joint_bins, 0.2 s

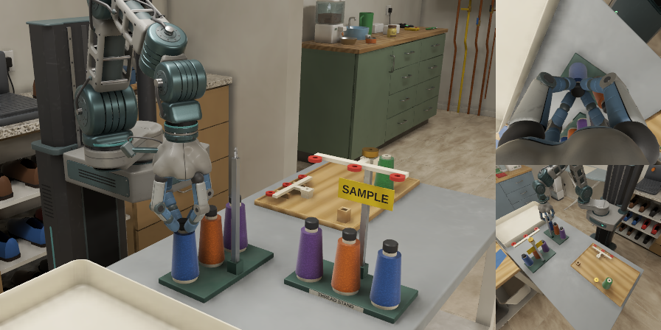R joints 66 -46 12 112 0 56 -98, 456 -268 942, -1 0 -100, 21 98 0, 19, tips 0 -19 157, 18 0 157, 0 19 157, -20 0 156. Torso joints 574. Base. Camera 1131 -1015 1398, -55 77 -33, 81 58 1

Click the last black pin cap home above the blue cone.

128 128 128 128 128 128 128 14 128 111 138 150 128 143 128 153 143 103 128 143 128 128 128 128
